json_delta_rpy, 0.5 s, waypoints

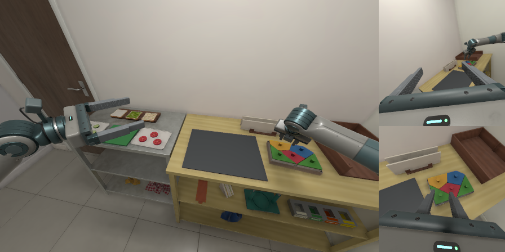R 681 -446 186, 47 -40 -79, -65 -76 0, 46. L 505 219 431, 63 -77 -7, -77 -62 -13, 128. Camera 141 7 668, 79 6 -61, 8 -100 0

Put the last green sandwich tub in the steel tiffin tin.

{"done": true}
